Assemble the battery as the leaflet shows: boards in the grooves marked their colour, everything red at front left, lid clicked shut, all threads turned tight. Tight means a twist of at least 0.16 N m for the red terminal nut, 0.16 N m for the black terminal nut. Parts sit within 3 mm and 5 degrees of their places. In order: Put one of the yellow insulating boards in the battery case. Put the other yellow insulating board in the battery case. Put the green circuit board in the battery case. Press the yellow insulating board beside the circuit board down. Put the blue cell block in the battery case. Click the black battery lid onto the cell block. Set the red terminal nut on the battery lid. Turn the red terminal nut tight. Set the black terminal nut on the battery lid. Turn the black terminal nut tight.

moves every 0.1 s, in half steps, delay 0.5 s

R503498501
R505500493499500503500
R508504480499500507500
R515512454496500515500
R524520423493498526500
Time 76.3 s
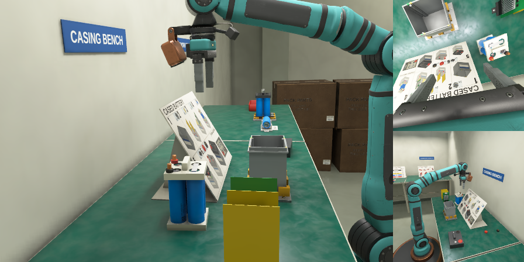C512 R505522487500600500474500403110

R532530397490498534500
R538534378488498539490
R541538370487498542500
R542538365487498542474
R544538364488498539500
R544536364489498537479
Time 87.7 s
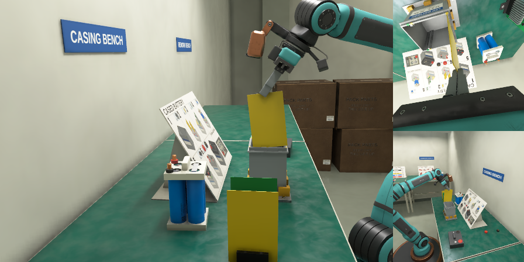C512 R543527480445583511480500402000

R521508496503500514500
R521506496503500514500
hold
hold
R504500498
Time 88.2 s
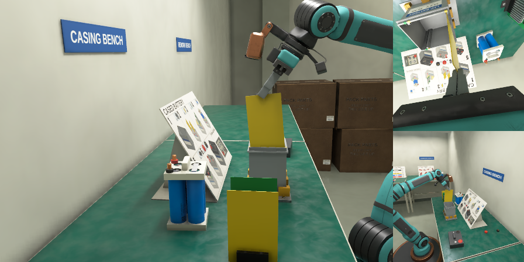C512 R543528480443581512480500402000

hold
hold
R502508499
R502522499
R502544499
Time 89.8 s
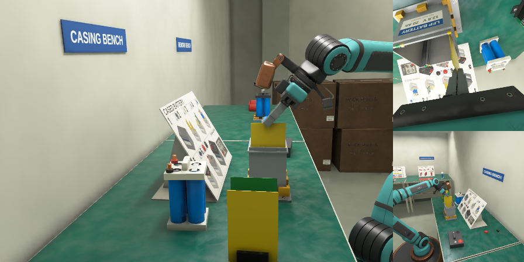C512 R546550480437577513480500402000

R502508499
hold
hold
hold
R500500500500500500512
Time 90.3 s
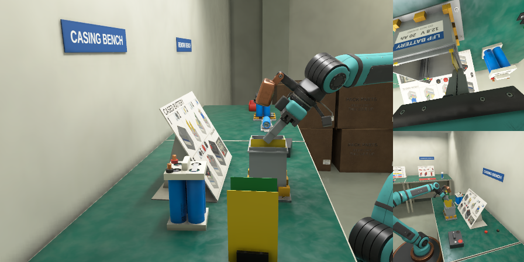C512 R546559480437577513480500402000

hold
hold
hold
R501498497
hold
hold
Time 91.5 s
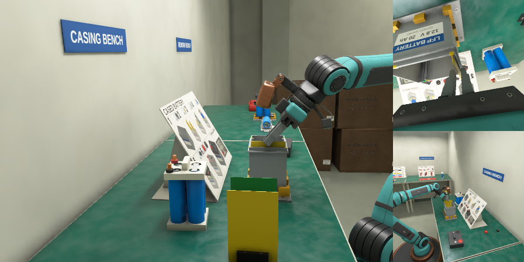C512 R546560480437577513480500402013

R472458402485492496500
R463480371480490496500
R457492354480488496500
R455498346483490497500
R456498343487492495503
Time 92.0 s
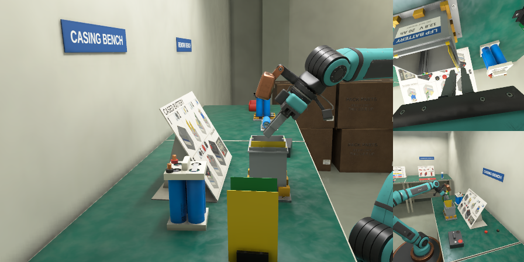C512 R545551477437577511480499402013

R456498343492494497500
R456500343
R455502346501500502500
R456506348505502502503
R455512351511506504500
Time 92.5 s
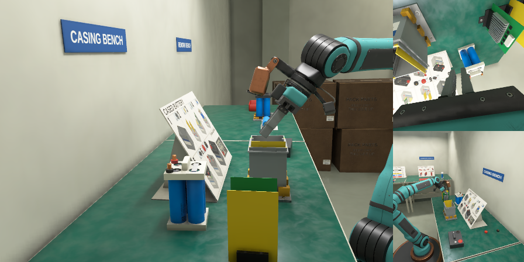C512 R537548451439579499486488402016

R457518356515508504500
R462524369518510505500
R466528387518510505500
R476532416513508505500
R483536444509504504500
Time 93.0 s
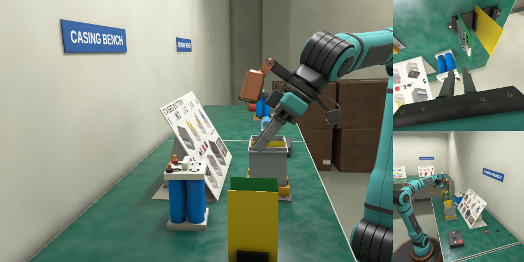C512 R528549421439579500486489402019

R492538470
R498538487
R501534497
R503526501
hold
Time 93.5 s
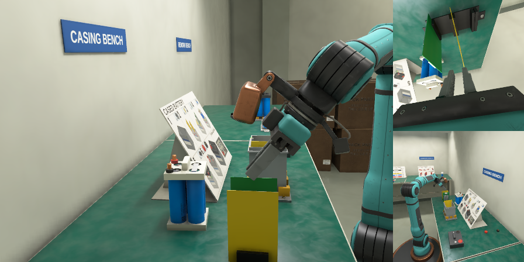C512 R522555400437577512480499402019

hold
R503500501
hold
hold
hold
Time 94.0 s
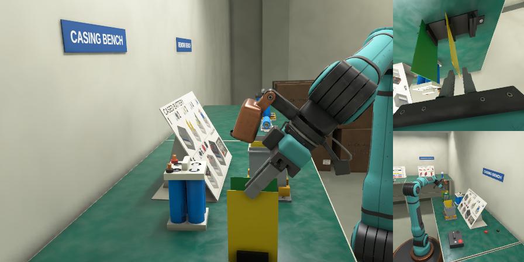C512 R521561399437576513480500402019

hold
R504496503
hold
hold
R504496503500500500482
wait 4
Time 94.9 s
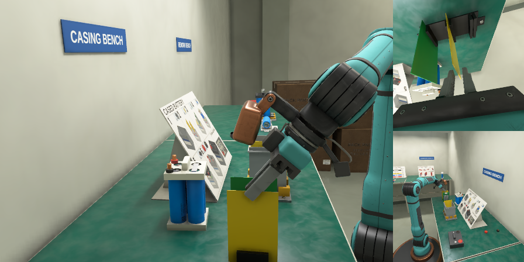C512 R521562399437577513480500402019

hold
R503486501
R503474501
R503448501
R503424501
R504398503
R505384506
R509370513499500498500
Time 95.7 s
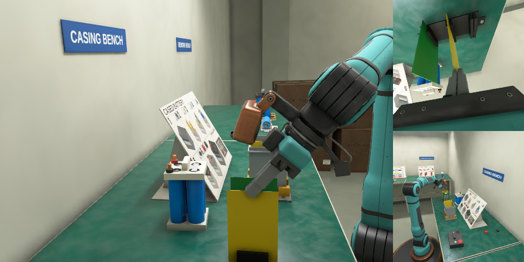C512 R521561399437577513480500402001

R512362519
R517358530499498498500
R520362541499498498500
R528374564499496498500
R533388584499498498500
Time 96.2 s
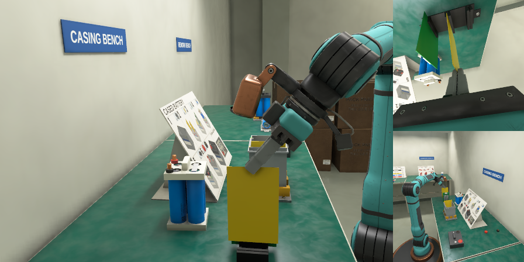C512 R522545399437577513480500402001

R537410607498498496500
R540430621
R539450632
R542466638501500497500
R540480643501500497500
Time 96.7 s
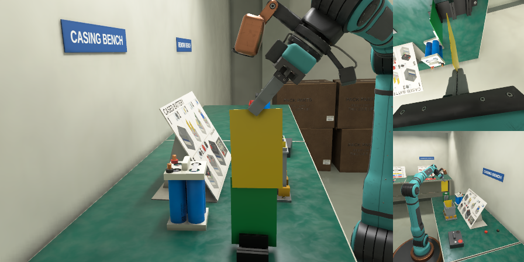C512 R525520406438578511482500402001

R539490646500500496500
R538496649
R538502649
R538506649501502497500
R535510648
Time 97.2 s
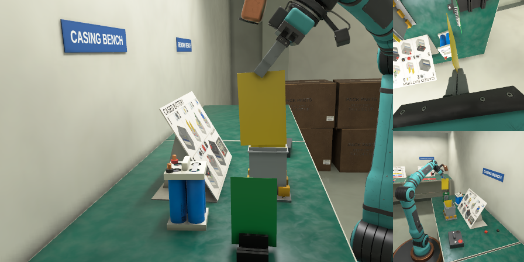C512 R531508430440579510482499402001

R535514646501504497500
R534518644501504497500
R534522640501504497500
R531524634501502497500
R529526626501502497500
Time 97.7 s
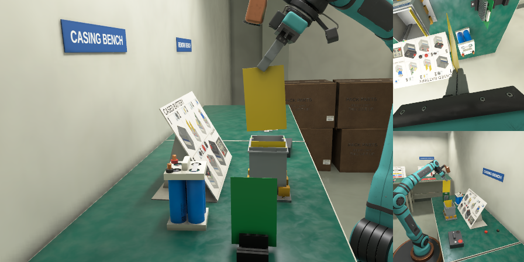C512 R538509458442581510483499402001

R528530620501502497500
R525530608
R520532590
R515530566502502499500
R508530538
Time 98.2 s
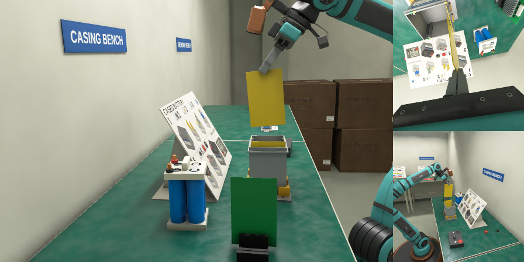C512 R544513486444582510481499402001

R503526519
R501520506
hold
hold
hold
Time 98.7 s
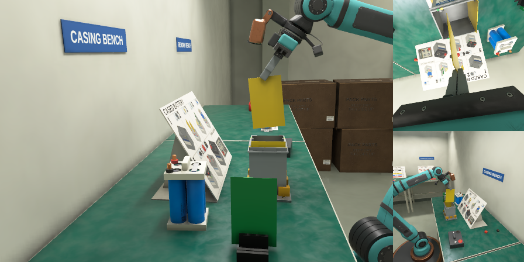C512 R548519504445583511480499402001

hold
hold
hold
R499500498
hold
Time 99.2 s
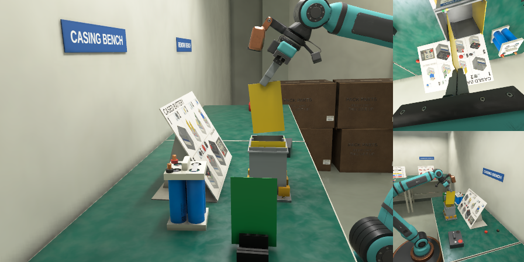C512 R548522505445583511480500402001

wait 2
R499504498
R499510498
R499516498
R500518500
R500514500
R500512500
R497508499
R496506500
R496506500
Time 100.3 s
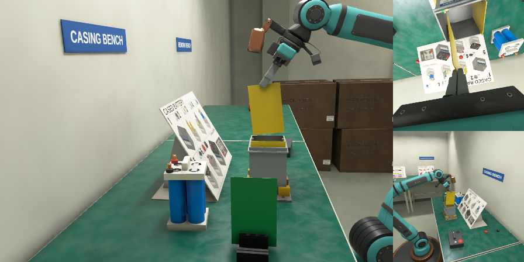C512 R548524505445583511480500402001

R496506500
R502508499499500503500
R508508498501500506500
R514510497503500510500
R518510496503500514500
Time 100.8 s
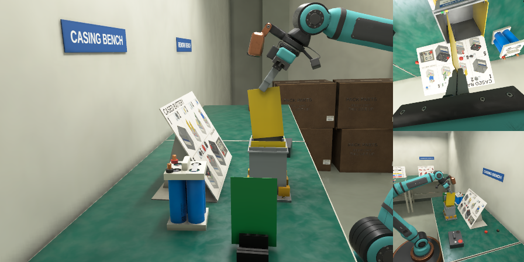C512 R547526505445583511480500402001

R520508495503500514500
R518506496503500514500
R513504496
R508502498
hold
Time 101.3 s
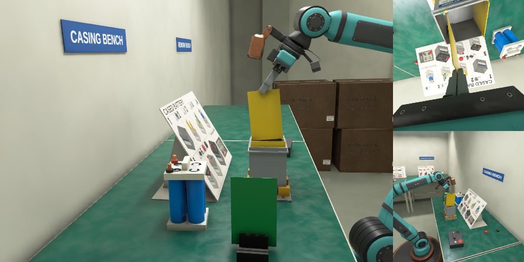C512 R548528505443581512480500402001

hold
hold
R500508500
R500520500
R500544500
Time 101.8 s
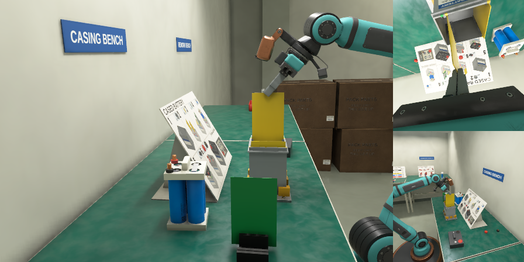C512 R551529504437576513480500402001

R500564500
R502582499
R502590499
R502592499
R502590499
R499580498
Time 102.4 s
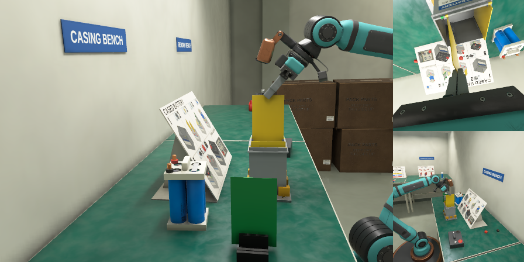C512 R551533505437576513480500402001

R499566498
R499550498
R502536499
R502524499
R500514500
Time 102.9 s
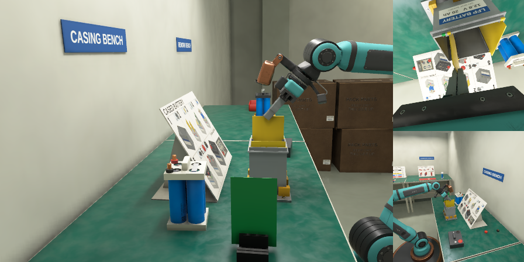C512 R551550505437576513480500402001

hold
hold
hold
hold
R500500500500500500512
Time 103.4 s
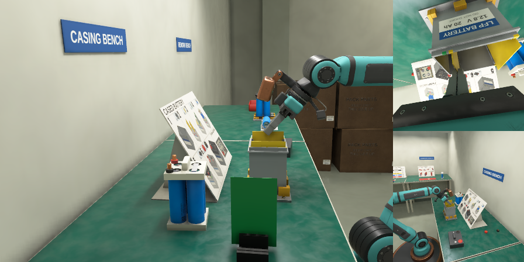C512 R551559504437576513480500402001

hold
hold
hold
hold
hold
hold
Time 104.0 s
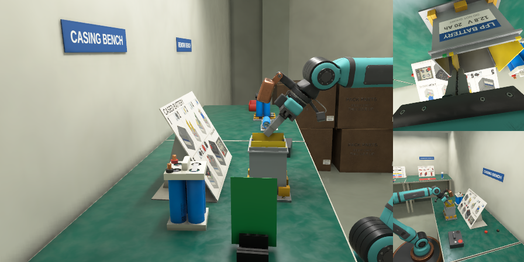C512 R551560505437577513480500402013

R499486498
R501472497
R497448490
R496432478497500499500
R486436445494498496500
R480452410488496495500
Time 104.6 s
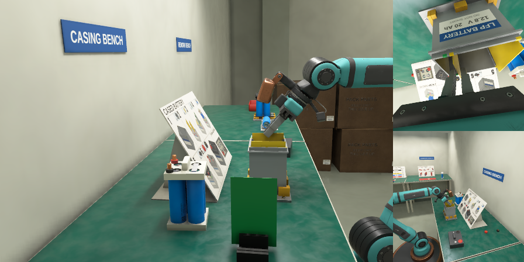C512 R551560505437577513480500402013

R473472382486496494500
R470484363486496494503
R470494354486494494500
R469500348488494495500
R470504345491494496500
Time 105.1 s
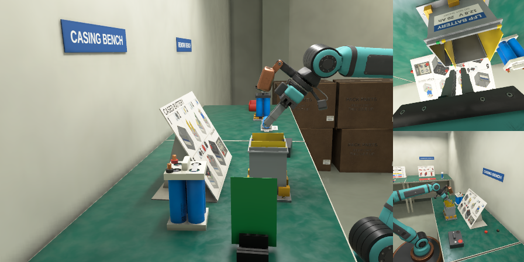C512 R550549498438578511480498402013

R472506344494496496503
R472508344496496497500
R472508344
R473510346501498502500
R473512346504500503500
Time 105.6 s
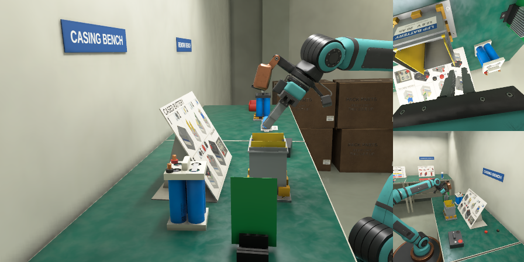C512 R544548472440580503483491402016

R474512348509502504500
R474514352512504505500
R475518365514506506500
R480524383515506508500
R487530415
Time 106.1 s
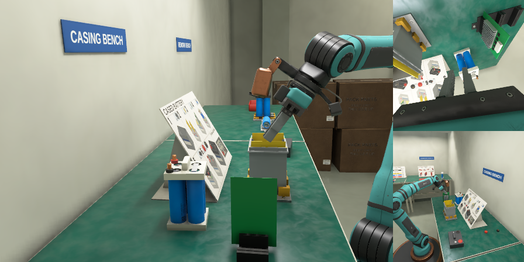C512 R539549443441581502484491402019

R493536445507504505500
R498538474
R500538491
R501532497
R502524499
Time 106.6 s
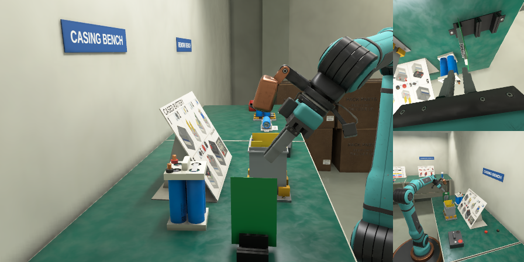C512 R534553418438577512481499402019

R502514499
hold
hold
hold
hold
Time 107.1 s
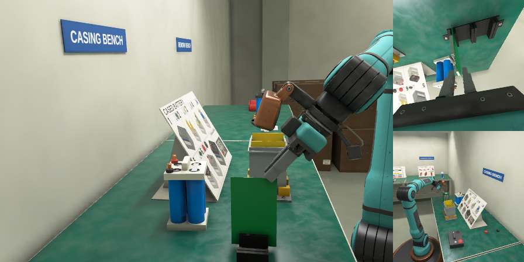C512 R533560414437577513479500402019

hold
hold
R504496504
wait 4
R503498501500500500481
hold
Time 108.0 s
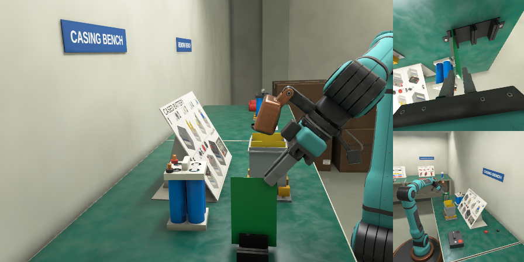C512 R533561414437577513479500402019

hold
hold
hold
hold
R503486501
R504472503
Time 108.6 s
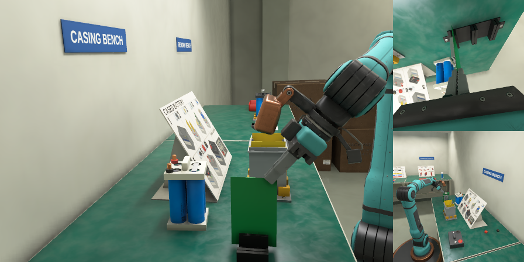C512 R533561414437577513480500402001

R504446503
R503422505
R506408517
R510400538500500500500
R518406567499500498500
R525410595
R528416615501500497500
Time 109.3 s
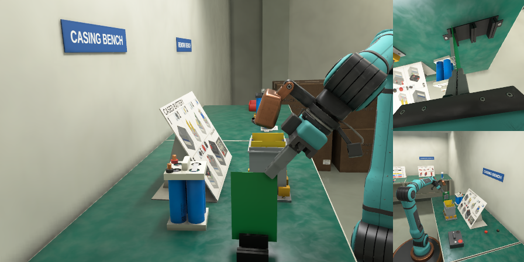C512 R534556414437577513480500402001

R532420627500498496500
R534422631
R534424631
R535424630499500498500
R536426632498500496500
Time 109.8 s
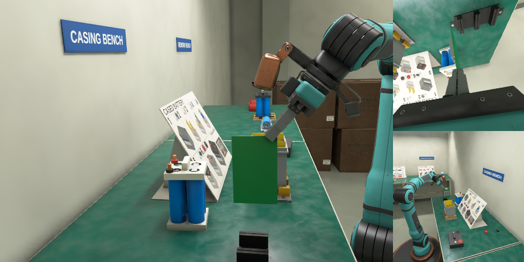C512 R536538427438578513480500402001

R539428632500500496500
R541432632500500496500
R542442633
R543454635501502497500
R540472630501502497500
